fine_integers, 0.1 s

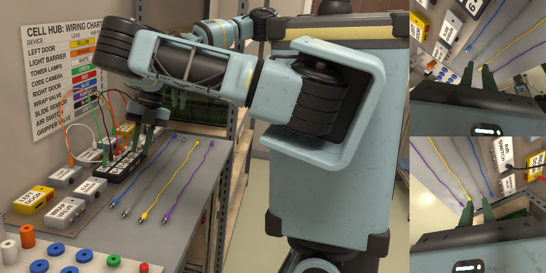R 499 -262 180, 10 -20 -98, 99 -2 10, 20. L 438 80 148, 6 29 -95, -78 -58 -23, 20. Base. Camera -64 846 546, 35 -86 -36, -91 -40 6
49939,-26219,18040,21015,20406,-979,2035,43765,7988,14793,-25599,12420,1115,2035,0,0,0

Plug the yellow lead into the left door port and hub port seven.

48148,-26544,15837,19379,19911,-3029,2035,41725,9381,12616,-23858,13614,3621,2035,-7,4,0
